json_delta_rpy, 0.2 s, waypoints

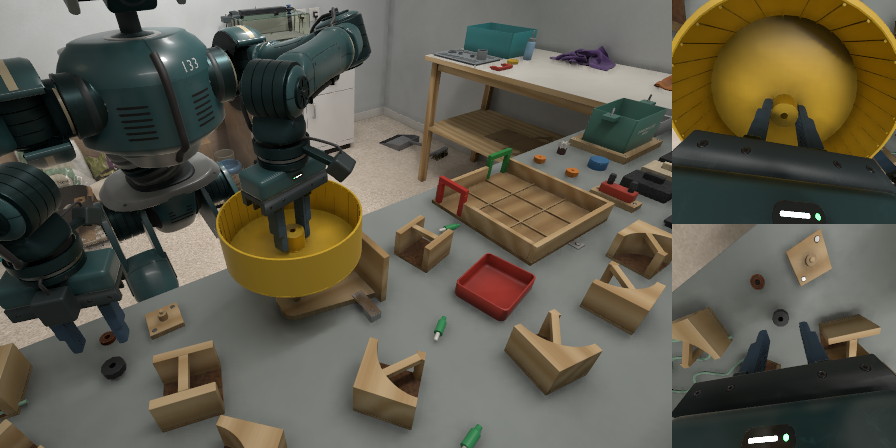R 443 -262 78, 0 1 -100, 42 91 1, 42. L 511 4 143, 0 1 -100, 12 -99 -1, 32. Base. Camera 880 -225 477, -61 52 -59, 66 75 -2

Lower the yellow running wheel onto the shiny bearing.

{"right": {"position": {"x": -1.2, "y": -5.5, "z": -27.1}, "rotation": {"roll": -0.4, "pitch": 0.0, "yaw": -2.4}}, "left": {"position": {"x": -1.8, "y": -5.6, "z": -31.1}, "rotation": {"roll": -0.2, "pitch": 0.0, "yaw": 0.0}, "grip": 0.18}, "base": {"forward": -0.1, "left": 0.0, "turn_left": 0.0}}
